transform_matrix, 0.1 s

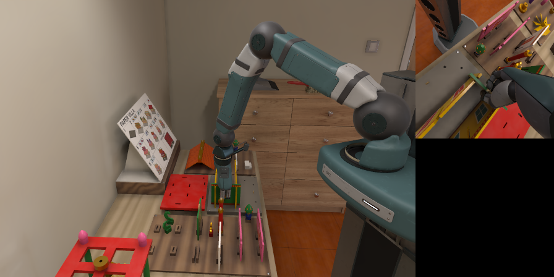R 260 -432 85, -19 -59 -78, 29 73 -62, 0, tips 19 57 116, 22 64 93, 5 67 98. Base. Camera 642 480 745, -30 -86 -42, -94 33 -1
matrix: -0.938 0.290 -0.192 0.260 0.346 0.726 -0.594 -0.432 -0.033 -0.624 -0.781 0.085; gripper: 0.000; thumb: 0.019 0.057 0.116; index: 0.022 0.064 0.093; middle: 0.005 0.067 0.098
base: 0.000 0.000 0.000

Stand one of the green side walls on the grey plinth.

matrix: -0.938 0.289 -0.192 0.260 0.345 0.727 -0.594 -0.433 -0.032 -0.623 -0.781 0.081; thumb: 0.020 0.057 0.116; index: 0.022 0.063 0.095; middle: 0.005 0.066 0.099
